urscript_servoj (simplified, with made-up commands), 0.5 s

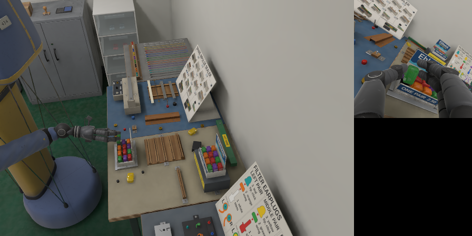R joints 24 48 -99 115 70 -25 90, 593 -171 96, 95 20 -24, 29 -82 49, 22, tips 0 -24 177, 15 19 177, -15 23 178. Torso joints 919. Base. Camera 1050 -1227 1188, -10 74 -67, 99 10 -3
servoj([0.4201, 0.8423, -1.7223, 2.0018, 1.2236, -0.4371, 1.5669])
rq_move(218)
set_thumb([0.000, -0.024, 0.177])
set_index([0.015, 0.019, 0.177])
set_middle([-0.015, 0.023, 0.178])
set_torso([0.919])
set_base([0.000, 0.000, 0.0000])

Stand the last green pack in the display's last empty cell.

servoj([0.4167, 0.8270, -1.7165, 1.9674, 1.2117, -0.4329, 1.5868])
rq_move(222)
set_thumb([0.000, -0.022, 0.176])
set_index([0.015, 0.021, 0.178])
set_middle([-0.015, 0.020, 0.177])
set_base([0.000, 0.000, -0.0005])
